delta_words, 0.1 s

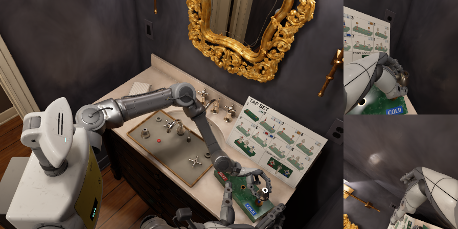R 183 601 288, 50 13 85, 86 3 -51, 104, tips 9 -10 133, 25 112 135, 7 113 135, -11 113 131. L 392 1134 566, 43 58 -70, -85 0 -52, 40, tips 14 -23 134, 25 -78 136, 7 -80 135, -11 -47 60. Base. Camera 1288, 0 74 67, 100 1 0

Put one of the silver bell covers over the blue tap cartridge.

R right 0 tipaway 0 L left 1 down 4 near 1 tipaway 0 close 15t500483496i500506499m499510498r500501500 B500500500
